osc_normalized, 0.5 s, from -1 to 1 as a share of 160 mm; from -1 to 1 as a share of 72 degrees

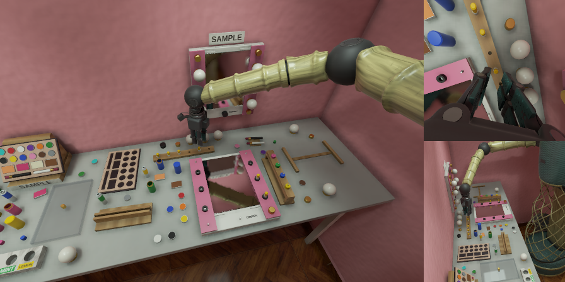R 850 -111 902, 2 -1 -100, 64 -77 2, 25. Camera 255 126 1541, 62 -32 -72, -46 -89 0

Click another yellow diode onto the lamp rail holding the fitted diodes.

[0.034, 0.019, -0.119, 0.000, 0.000, 0.000, 0.55]
